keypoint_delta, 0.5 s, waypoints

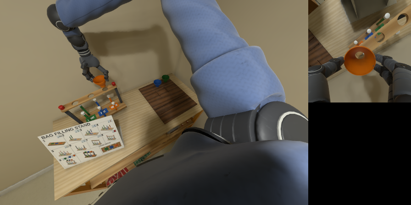R -390 485 575, 2 100 0, -100 2 8, 82, tips 0 -54 177, 15 51 178, -15 51 178. Base. Head -31 53. Camera 866, 0 80 60, 100 0 0

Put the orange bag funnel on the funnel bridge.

R503522501483501503512498501t500507500i500494500m500494500 B500500500
